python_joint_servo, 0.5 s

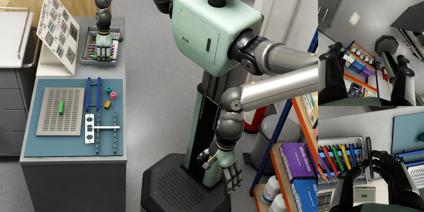R joints 59 114 -111 117 -35 -3 38, 173 -543 75, 9 9 -99, 66 74 12, 6, tips 0 -13 144, 23 10 146, 0 11 146, -23 11 146. L joints -20 123 19 121 -70 25 -133, 421 398 351, 0 0 -100, 0 -100 0, 126, tips 0 76 145, 23 -74 147, 0 -74 147, -23 -74 147. Torso joints 917. Base. Camera 1143 795 1487, -50 -47 -73, -74 67 6
right.servo_j([1.037, 1.992, -1.942, 2.041, -0.615, -0.059, 0.658])
right.gripper.move(0.006)
right.move_thumb(0.000, -0.013, 0.144)
right.move_index(0.023, 0.010, 0.146)
right.move_middle(0.000, 0.011, 0.146)
right.move_ring(-0.023, 0.011, 0.146)
left.servo_j([-0.346, 2.153, 0.338, 2.106, -1.217, 0.430, -2.328])
left.gripper.move(0.126)
left.move_thumb(0.000, 0.076, 0.145)
left.move_index(0.023, -0.074, 0.147)
left.move_middle(0.000, -0.074, 0.147)
left.move_ring(-0.023, -0.074, 0.147)
torso.move(0.917)
base.move(0.000, 0.000, 0.000)

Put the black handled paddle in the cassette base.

right.servo_j([1.002, 2.065, -2.023, 1.766, -0.530, 0.208, 0.443])
right.gripper.move(0.000)
right.move_thumb(0.000, -0.003, 0.140)
right.move_index(0.023, 0.004, 0.144)
right.move_middle(0.000, 0.006, 0.144)
right.move_ring(-0.023, 0.006, 0.144)
left.servo_j([-0.343, 2.157, 0.340, 2.104, -1.220, 0.435, -2.329])
torso.move(0.915)
